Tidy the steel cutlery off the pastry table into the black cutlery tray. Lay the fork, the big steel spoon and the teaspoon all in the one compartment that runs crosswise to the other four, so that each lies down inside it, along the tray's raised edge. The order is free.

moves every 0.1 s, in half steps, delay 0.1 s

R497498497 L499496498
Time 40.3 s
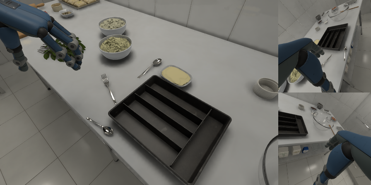C549 R465569218500600500600500506153t526483696i537667699m507668700r478668694e396437132 L416577349500600500400500493154t527517696i537333698m507332700r478331694e372427286

Li499500500m500503500
Li497500500m500531498r500517502
R499496498 L497496497i493500499m501568477r500566490
Li491500499m503586441r502594454
Lm503563433r504581417
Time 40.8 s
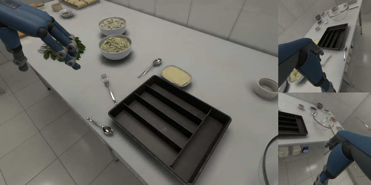C549 R465569218500600500600500506153t526483696i537667699m507668700r478668694e396437132 L417577349500600500400500493133t527517696i532333698m508384687r478376691e372427285

Lm503528451r504538426
Lm501507480r502508459
Lm500503490r500500488
Lm500501493r500500497
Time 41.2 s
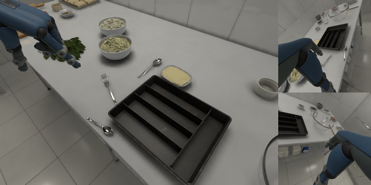C549 R465569218500600500600500506153t526483696i537667699m507668700r478668694e396437132 L416576349500600500400500493111t527518696i527333697m510430626r482436609e372427285

hold
hold
L500498500t500499500i500504501
L511500507502502499500t500491502i500517503
L525504514502504499500t500487502i500519502
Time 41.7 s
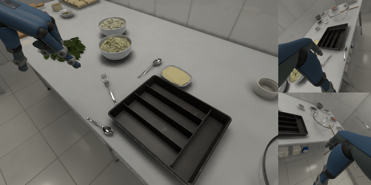C549 R465569218500600500600500506153t526483696i537667699m507668700r478668694e396437132 L416577349500600500400500493110t527518696i527334698m510430620r482436607e372427286

L542506522502508499500t500486502i500515501
L551508528502510499500i499511499
L558510532504510499500i499511500
L564512536504512499500t500499498i500512500
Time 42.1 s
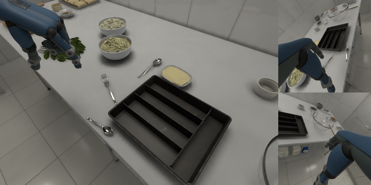C549 R465569218500600500600500506153t526483696i537667699m507668700r478668694e396437132 L423578353500600501400500498085t527503700i527355700m510430620r482436607e376430289

L569512539507512497500t500498498i500513500
L573512540507514496500t500492499i500512500
L574512542508514494500t500489500i500512496
L574512542508516494500t500489500i502512488
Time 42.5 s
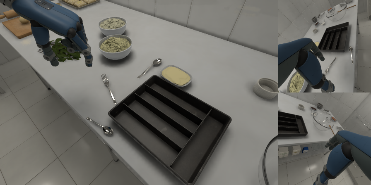C549 R465569218500600500600500506153t526483696i537667699m507668700r478668694e396437132 L435581360500600503400499505072t527498698i526371700m510430620r482436607e383436294

L574512542507516496500t500489500i504512480
L576512543507518496500t499489500i503510483
L576512543508518494500t499489500i502510491
L574512542508518494500t500489498i501510498
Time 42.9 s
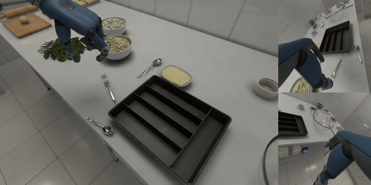C549 R465569218500600500600500506153t526483696i537667699m507668700r478668694e396437132 L448584368501600506401500516049t527484698i530388681m511430620r482436607e389444301

L574512542508516492500t502489493i501505500
L574512542508516492500t503487488i501505500
L574512542508516492500t502488481i500504500
L574512542508516494500t501489484
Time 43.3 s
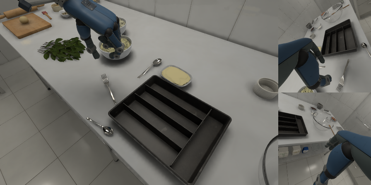C549 R465569218500600500600500506153t526483696i537667699m507668700r478668694e396436132 L462587376504600509404501527030t528469692i531396679m511430620r482436607e395453308

L574512542508518494500t500492490i500502500
L574512542508518492500t500493497
L572514544508516492500t500494500e524578555
L572516542506514491500t500495500
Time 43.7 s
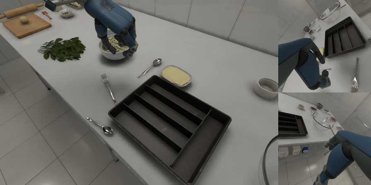C549 R465569218500600500600500506153t526483696i537667699m507668700r478668694e396436132 L476590384506599511407502538016t529457676i532399679m511430620r482436607e401464315

L572520542506514491500i500501499m500500499
L570526541506514491500t501495498i501505498m500500497r500499497
L565534538506514491500t500500499i500502499m500499500r500500499
L558540532506512491500t501496499i501504499m500500498r500500497
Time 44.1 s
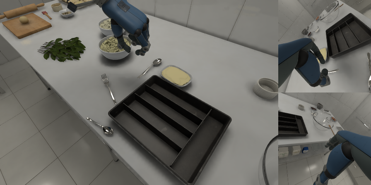C549 R465569218500600500600500506153t526483696i537667699m507668700r478668694e396436131 L489594391510599513411502546010t529452676i532400678m511430619r482435606e404478323

L547542528506510491500t500500501i500497501m500500502r500500502
L538542521504508491500m500500501
L527538517504506493500i499497501r500500502
L522536511
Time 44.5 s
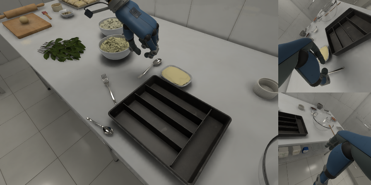C549 R465569219500600500600500506153t526483696i537667699m507668700r478668694e396436131 L499602397512598514415503553009t530450676i532401678m511430619r482435606e406494331

L517532508
L514526503
L506516501
hold
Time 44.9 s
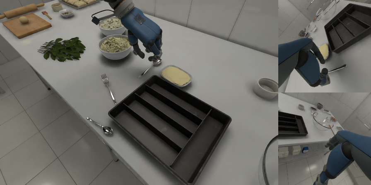C549 R465569218500600500600500506153t526483696i537667699m507668700r478668694e396436131 L503609399514598514416504554009t530450676i532400678m511430619r482435607e407504334

hold
hold
hold
L497516495500502498500t500499500
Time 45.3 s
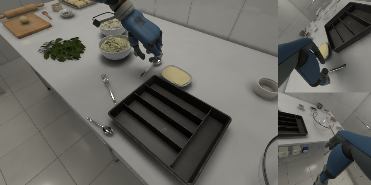C549 R465569218500600500600500506153t526483696i537667699m507668700r478668694e396436131 L503610400515598515416505554009t530450676i532400678m511430619r482435607e407504334

L497540493t500496499i500503499m500500499r500500499
L496564493500502500500t500498500i500502500m500500501r500501500
L496570493500502500500t500496499i501504499m500500498r500500498
L495560495t500493497i501507497m500500495r500500495
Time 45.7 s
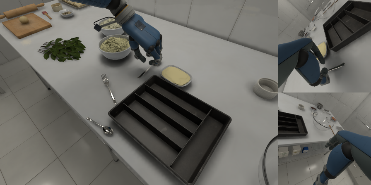C549 R465569218500600500600500506153t526483696i537667699m507668700r478668694e396436131 L503616399515598514417505555006t530447676i532401678m511430619r482435606e407509335

L495544495t500502500i500500501m500500501r500500501
L495526495t500503501r500500502
L495514495i499496502m500499504
Lm500499501
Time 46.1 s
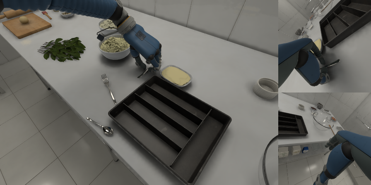C549 R465569219500600500600500506153t526483696i537667699m507668700r478668694e396436131 L503626399515598514417505556004t530447675i532403678m511431619r482436606e407517337

hold
hold
hold
Lt500494500i501505500
hold
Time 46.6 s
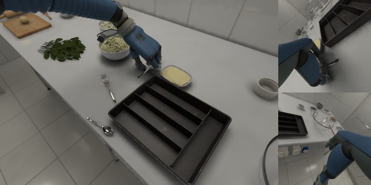C549 R465569218500600500600500506153t526483696i537667699m507668700r478668694e396436131 L503627399515598514417505556007t530448676i532402679m511430620r482436606e407517337

Li501505500
Li500505500
Lt499498500i500505500
Li500505500
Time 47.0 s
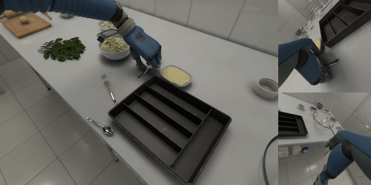C549 R465569218500600500600500506153t526483696i537667699m507668700r478668694e396436131 L503627399515598514417505556000t530442676i533408679m511430620r482436606e407517337

Lt500497500i501505500
Lt500496500i500505500
Lt501500500i500501500
Lt500499499i500502499m500500498r500500499
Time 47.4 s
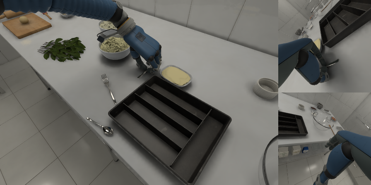C549 R465569218500600500600500506153t526483696i537667699m507668700r478668694e396436131 L503627399515598514417505556000t529440676i533412679m511430620r482436606e407517337

Lt501498498i501502498m500500495r500499496
Lt501496498i501504498m500501495r500500495
Lm500501495r500500495
L495492495m500500495r500500496
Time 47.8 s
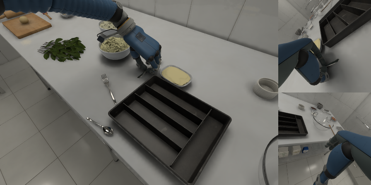C549 R465569218500600500600500506153t526483696i537667699m507668700r478668694e396436131 L503627399515598514417505556000t529440675i534412678m511430615r482435602e407517337

L495490495r500499496
L495486495m500499497
L497484497m500500496r500499497
L497482497m500499496r500499497
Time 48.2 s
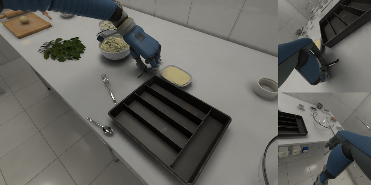C549 R465569218500600500600500506153t526483696i537667699m507668700r478668694e396436131 L503626399515598514417505556000t530439675i534414678m511430610r482434598e407516337

L497474497t500499500i500501500m500500496r500499497
L497464495m500500498
L497446495t500498500
L497428493e495482503
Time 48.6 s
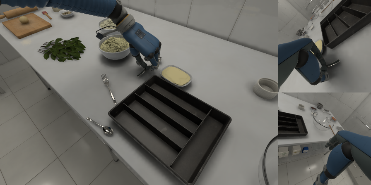C549 R465569218500600500600500506153t526483696i537667699m507668700r478668694e396436131 L503623399516598514417505556000t530439675i534414678m511429606r482433594e407514336

L495412495t500498499e493470503
L495402495t500497499i500502499
L495406497m500500501
L497416497r500500501
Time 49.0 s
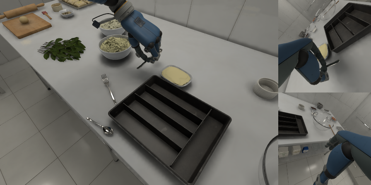C549 R465569218500600500600500506153t526483696i537667699m507668700r478668694e396436131 L503609399516598515417505555000t530438676i534414678m511429606r482433594e406504335

L497434497m500500502r500500502
L497452497m500500502
L497470497i500503499
L497482495
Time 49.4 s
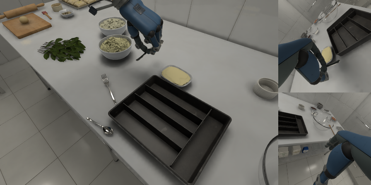C549 R465569218500600500600500506153t526483696i537667699m507668700r478668694e396436131 L503598399516598514417505556000t530438676i533414678m511430608r482433596e406497333

L497492495t500498499i500502499m500500499r500500499
hold
hold
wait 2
L495492495
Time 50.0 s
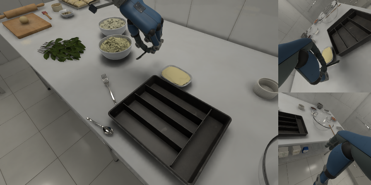C549 R465569218500600500600500506153t526483696i537667699m507668700r478668694e396436131 L503597399515598514417505556000t529438676i533414678m511430607r482433595e406496333

L494490492
L494490492
hold
hold
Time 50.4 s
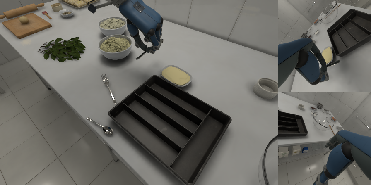C549 R465569218500600500600500506153t526483696i537667699m507668700r478668694e396436131 L503597399516598514417505556000t529438676i533414678m511430607r482433595e406495333

hold
L502486482
L508476465498500501500
L520464443496500501500
L524462432493500503500t500497499i500503499m500499499r500500499
